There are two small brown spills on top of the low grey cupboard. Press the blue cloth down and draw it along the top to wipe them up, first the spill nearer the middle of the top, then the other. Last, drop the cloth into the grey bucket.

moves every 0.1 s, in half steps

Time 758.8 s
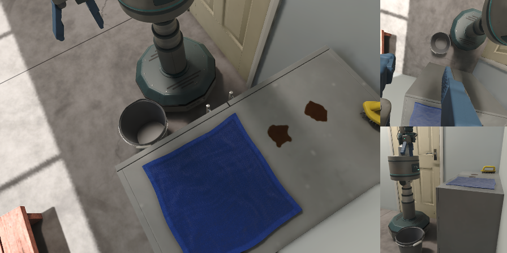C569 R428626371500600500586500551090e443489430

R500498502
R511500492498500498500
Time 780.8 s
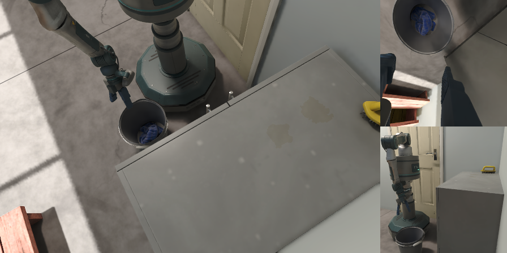C569 R411749366518587454584463461090e394599388

hold
R500498500
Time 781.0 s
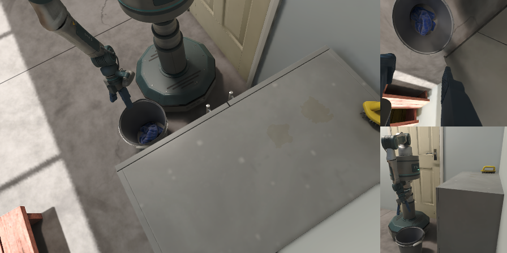C569 R411749365518587454584463461090e394599388

R500498500
hold
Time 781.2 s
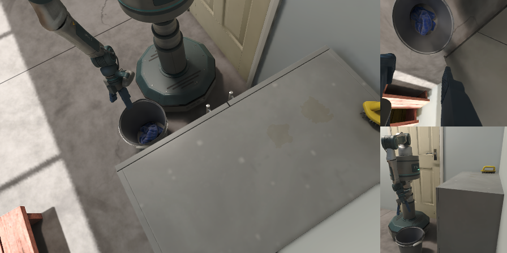C569 R411749365518587454584462461090e394599388

hold
hold
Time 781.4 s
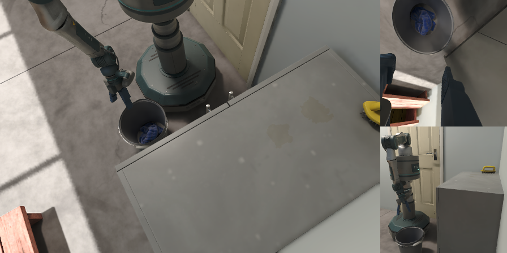C569 R411749365518587454584463461090e394599388

hold
hold
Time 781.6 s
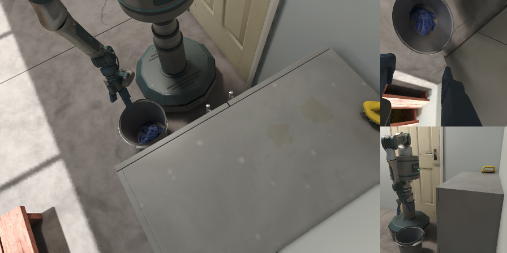C569 R411749365518587454584462461090e394599388

hold
hold
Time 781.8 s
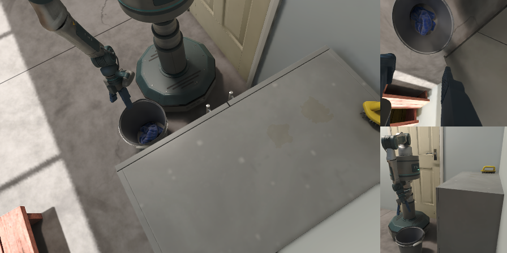C569 R411749365518587454584463461090e394599388

hold
hold
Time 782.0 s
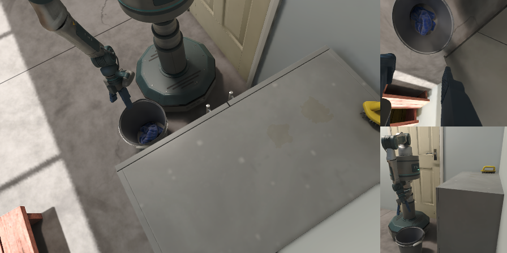C569 R411749365518587454584463461090e394599388

hold
hold
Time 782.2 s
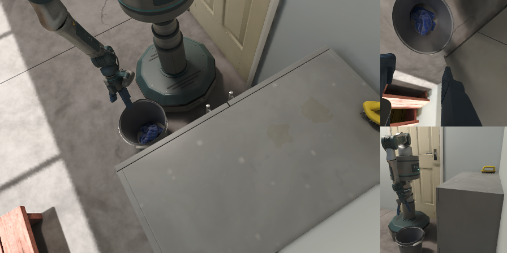C569 R411749365518587454584463461090e394599388

hold
hold
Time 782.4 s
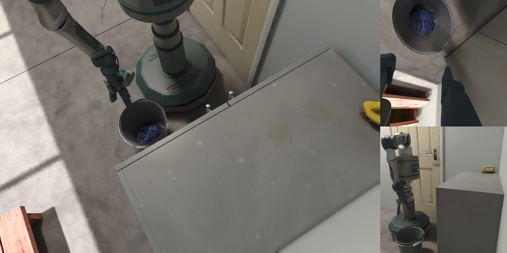C569 R411749365518587454584463461090e394599388

done
